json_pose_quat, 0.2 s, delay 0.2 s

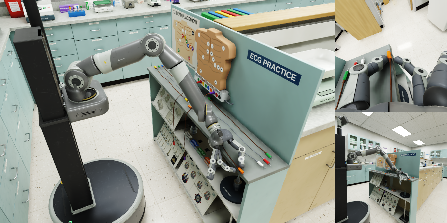R 571 -592 782, 5 -89 -46, -89 17 -42, 17, tips 0 -22 175, 30 125 157, 0 19 178, -30 122 159. Base. Camera 4 -1159 1580, 33 76 -56, 91 -42 -2
{"arm": {"position": [0.571, -0.592, 0.782], "rotation": [0.254, 0.459, -0.720, 0.454], "gripper": 0.017, "thumb": [0.000, -0.022, 0.175], "index": [0.030, 0.125, 0.157], "middle": [0.000, 0.019, 0.178], "ring": [-0.030, 0.122, 0.159]}, "base": [0.000, 0.000, 0.000]}

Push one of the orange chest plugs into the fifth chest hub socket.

{"arm": {"position": [0.572, -0.597, 0.782], "rotation": [0.248, 0.467, -0.714, 0.460], "gripper": 0.016, "thumb": [0.000, -0.022, 0.176], "ring": [-0.030, 0.125, 0.156]}}
